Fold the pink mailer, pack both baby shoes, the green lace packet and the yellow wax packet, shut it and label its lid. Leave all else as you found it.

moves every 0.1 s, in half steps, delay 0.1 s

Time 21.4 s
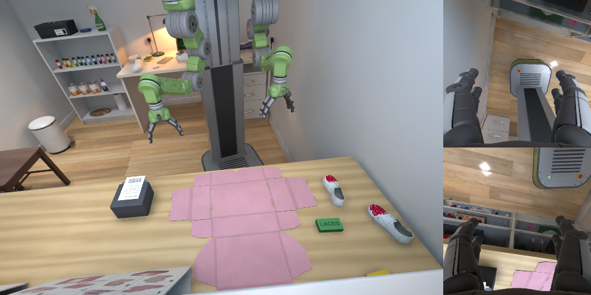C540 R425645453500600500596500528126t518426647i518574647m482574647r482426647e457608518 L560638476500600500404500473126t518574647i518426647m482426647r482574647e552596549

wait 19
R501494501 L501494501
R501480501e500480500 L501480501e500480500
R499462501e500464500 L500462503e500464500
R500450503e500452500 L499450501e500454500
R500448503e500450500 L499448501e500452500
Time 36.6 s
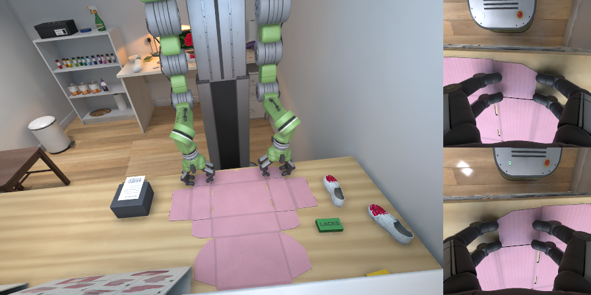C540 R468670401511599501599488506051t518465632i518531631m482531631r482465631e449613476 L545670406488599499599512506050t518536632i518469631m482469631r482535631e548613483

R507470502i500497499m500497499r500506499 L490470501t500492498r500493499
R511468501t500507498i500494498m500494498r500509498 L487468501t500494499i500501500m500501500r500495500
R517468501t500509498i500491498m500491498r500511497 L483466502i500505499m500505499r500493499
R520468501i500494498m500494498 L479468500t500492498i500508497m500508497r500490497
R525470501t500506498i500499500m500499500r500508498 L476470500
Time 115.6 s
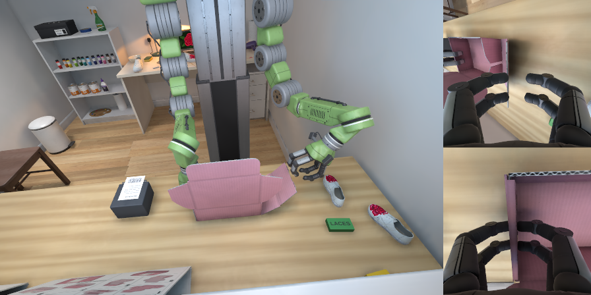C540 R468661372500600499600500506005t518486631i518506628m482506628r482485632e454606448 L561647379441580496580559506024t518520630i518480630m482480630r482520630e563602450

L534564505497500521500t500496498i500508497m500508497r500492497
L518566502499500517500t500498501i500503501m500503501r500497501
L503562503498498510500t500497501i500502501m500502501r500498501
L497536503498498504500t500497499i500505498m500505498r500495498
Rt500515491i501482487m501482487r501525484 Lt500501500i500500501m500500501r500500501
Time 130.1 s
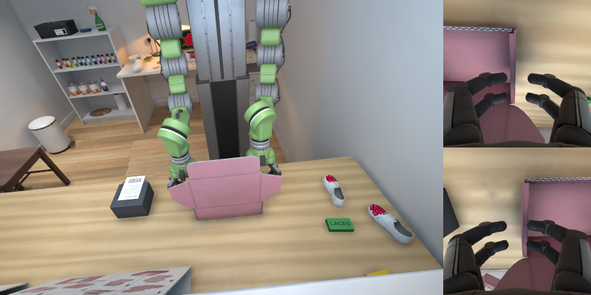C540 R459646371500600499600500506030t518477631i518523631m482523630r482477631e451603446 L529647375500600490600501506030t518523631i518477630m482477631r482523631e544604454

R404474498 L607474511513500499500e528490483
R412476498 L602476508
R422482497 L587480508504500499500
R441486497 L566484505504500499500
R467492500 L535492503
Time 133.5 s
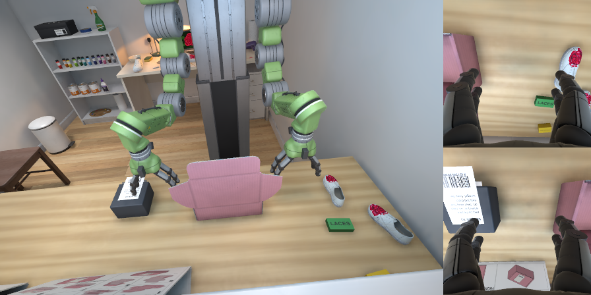C540 R434640370500600500600500506126t519429647i518571647m482571647r482429647e445600443 L557640378500600499599500511126t518571647i518429647m482428647r482572647e551601452

Rt500510499i500490499m500488500r500511500 L544494495493438495500t500489500i500511500m500511500r500488500
Rt500508499i500490499m500489499r500510499 L547498463493428495500t500492500i500511500m500511500r500489500
Rt500505499i500489499m500489499r500510499 L549502435493426493500t500494500i500511500m500511500r500489500
Rt500505500i500488500m500489500r500511500 L550504421493426493500t500495500i500511500m500511500r500489500
Rt500506500i500487500m500487500r500512500 L547504418493426493500t500495500i500511500m500511500r500489500
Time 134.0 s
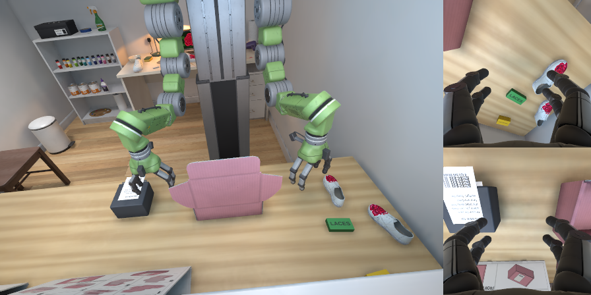C540 R434640370500600500600500506094t519443646i518553646m482552646r482446646e445600443 L570640367506600496575498566094t518557647i518447647m482447647r482553647e554598443

R500498503t500507500i500487500m500487500r500513500 L547502418493426493500t500493500i500511500m500511500r500489500
Rt500508500i500488500m500488500r500512500 L548504419492426491500t500492500i500511500m500511500r500488500
Rt500508500i500495500m500495500r500505500 L550506421492426491500t500492500i500510500m500510500r500495500
Rt500509500i500495500m500496500r500505500 L542522430492434491500t500491500i500505500m500505500r500495500
Rt500509500r500504500 L534540442493448493500t500491500i500503500m500503500r500496500
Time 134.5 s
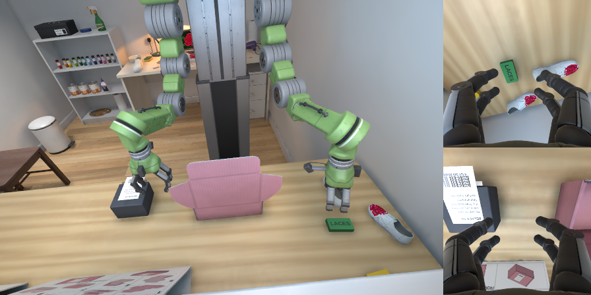C540 R434640370500600500600500506069t519455647i518539646m482539646r482460647e445600443 L582642347515599499520498598068t518545647i518462647m482461647r482540647e558587423

Rt500499500m500497500r500503500 L520554466496468496500t500492500
Rt500506499i500486498m500487498r500514498 L508550485496486498500t500498499i500509499m500509499r500491499
Rt500504500i500499500m500499500r500501500 L500536500t500499500i500501500m500501500r500499500
Rt500508499i500492499m500493499r500508499 L498516504t500498500i500499500r500501500
Rt500501500i500506501m500506501r500494501 Lt500498500
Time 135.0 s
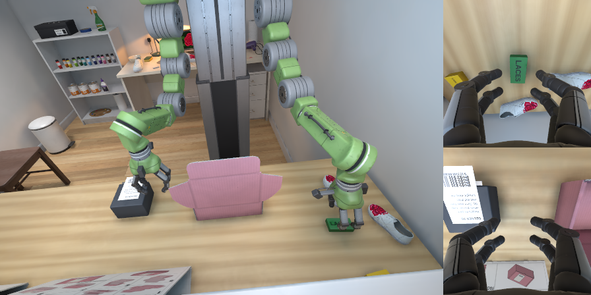C540 R434640370500600500600500506053t519463646i518532646m482532646r482468646e445600443 L585653342517599499505500600058t518538647i518465647m482465647r482535647e560585418

hold
Rt500499501
hold
L501508501t500499500i500501500m500501500r500499500
Ri500501500 L507536502t500494499i500509499m500509499r500491499
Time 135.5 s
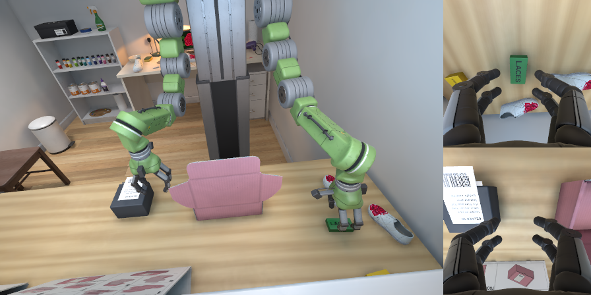C540 R434640370500600500600500506057t519463647i518536647m482536647r482463647e445600443 L585654342517599499505500600058t518537647i518463647m482463647r482536647e560585418

L511560503t500497500i500503500m500503500r500498500
L513562502t500492499i500511498m500511498r500490498
L510548502t500501500i500498500m500498500r500502500
L505524503
Lr500505501
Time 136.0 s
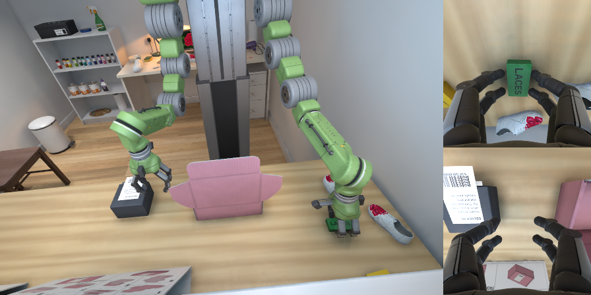C540 R434640370500600500600500506058t519463647i518537647m482536647r482463647e445600443 L587667342517599499505500600048t518533646i518469646m482469646r482531646e561583415

hold
hold
hold
L500500500t500499500i500501500m500501500r500499500
L500502500t500496500i500505500m500505500r500495500
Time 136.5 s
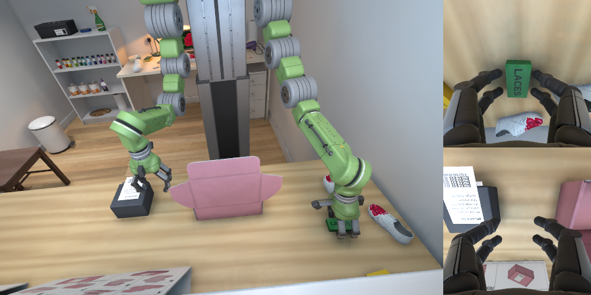C540 R434640370500600500600500506058t519463647i518537647m482536647r482463647e445600443 L587667342517599499505500600051t518534646i518467646m482467646r482534646e561583415

hold
Lt500496500i500505500m500505500r500495500
Lt500496500i500505500m500505500r500495500
Lt500496500i500505500m500505500r500495500
Lt500496500i500505500m500505500r500495500
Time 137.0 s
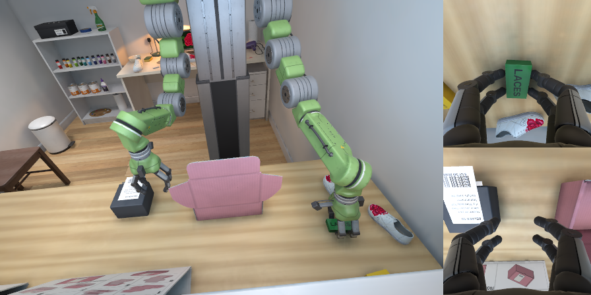C540 R434640370500600500600500506058t519463647i518537647m482536647r482463647e445600443 L587667342517599499505500600038t518528646i518474647m482473647r482527647e562583415

Lt500501500i500501500m500501500r500499500
Lt500497499i500506498m500506498r500494498
L500494503t500492498i500511497m500512497r500488497
L500476503t500489497i500515496m500516495r500484495
L498452504i500514496
L498424507500502500500
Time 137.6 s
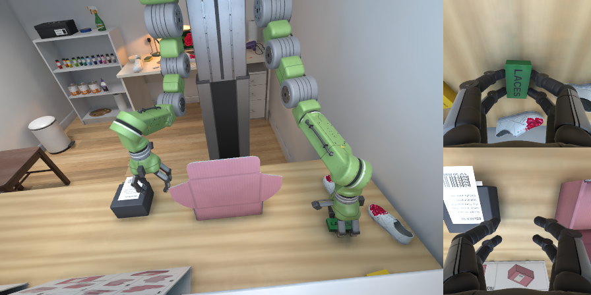C540 R434640370500600500600500506058t519463647i518537647m482536647r482463647e445600443 L587664341517599499505500600035t518526646i518476646m482475646r482526646e561584417

L492408512500508500500
L479412530500526500500
L462432550501546499500
L450458564501562499500
L444478569501570499500
